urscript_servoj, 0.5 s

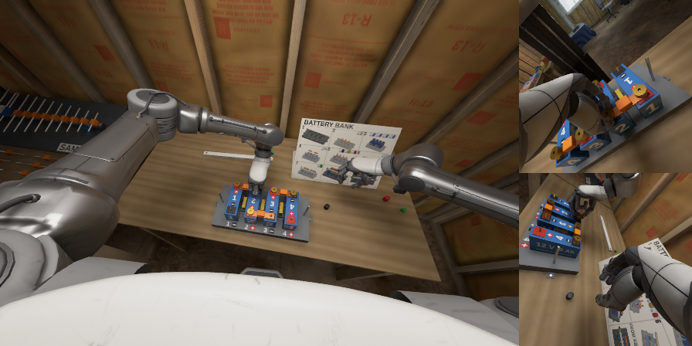R joints 24 77 -46 127 70 -41 -5, 506 -302 193, 1 0 -100, 55 83 1, 29, tips 15 28 134, 26 73 135, 7 73 135, -11 44 71. L joints 75 27 -91 90 113 -84 -118, 496 54 125, 0 -1 -100, 99 -14 0, 15, tips 16 -35 134, 26 -67 135, 6 -66 135, -11 -46 60. Torso joints 923. Base. Head 5 55. Camera 129 3 760, 57 5 -82, 9 -100 0
servoj([0.4151, 1.3428, -0.8077, 2.2108, 1.2138, -0.7176, -0.0809]) # right
rq_move(185) # right
set_thumb([0.015, 0.028, 0.134]) # right
set_index([0.026, 0.073, 0.135]) # right
set_middle([0.007, 0.073, 0.135]) # right
set_ring([-0.011, 0.044, 0.071]) # right
servoj([1.3006, 0.4797, -1.5868, 1.5655, 1.9701, -1.4606, -2.0513]) # left
rq_move(219) # left
set_thumb([0.016, -0.035, 0.134]) # left
set_index([0.026, -0.067, 0.135]) # left
set_middle([0.006, -0.066, 0.135]) # left
set_ring([-0.011, -0.046, 0.060]) # left
set_torso([0.923])
set_base([0.000, 0.000, 0.0000])
set_head([0.0929, 0.9615])

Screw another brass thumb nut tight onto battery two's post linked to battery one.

servoj([0.4157, 1.3416, -0.8080, 2.2096, 1.2143, -0.7175, -0.0815]) # right
set_index([0.026, 0.073, 0.136]) # right
set_middle([0.006, 0.074, 0.135]) # right
set_ring([-0.011, 0.044, 0.070]) # right
servoj([1.3151, 0.4567, -1.6069, 1.5610, 1.9568, -1.4972, -2.1095]) # left
rq_move(209) # left
set_thumb([0.016, -0.033, 0.134]) # left
set_index([0.026, -0.070, 0.135]) # left
set_middle([0.006, -0.068, 0.135]) # left
set_ring([-0.011, -0.046, 0.061]) # left
set_base([0.000, 0.000, -0.0001])
set_head([0.0949, 0.9615])
